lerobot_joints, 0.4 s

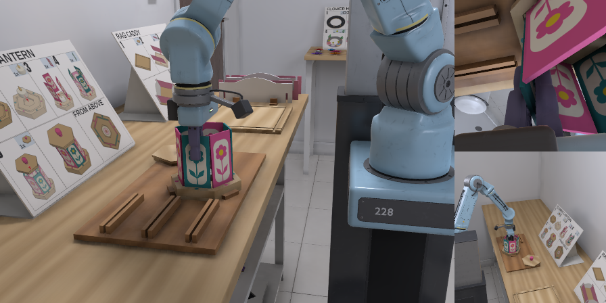R joints 42 28 -27 122 13 39 -6, 243 -372 99, 0 0 -100, -100 0 0, 5. Torso joints 488. Camera 968 -120 356, -91 -25 -32, -25 97 -3
{"j1.pos": 42.5, "j2.pos": 28.5, "j3.pos": -27.0, "j4.pos": 122.5, "j5.pos": 12.6, "j6.pos": 39.3, "j7.pos": -6.0, "grip.pos": 6, "t1.pos": 488.2}

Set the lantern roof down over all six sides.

{"j1.pos": 41.1, "j2.pos": 27.0, "j3.pos": -28.2, "j4.pos": 121.6, "j5.pos": 10.4, "j6.pos": 42.0, "j7.pos": -5.0, "grip.pos": 21, "t1.pos": 488.3}
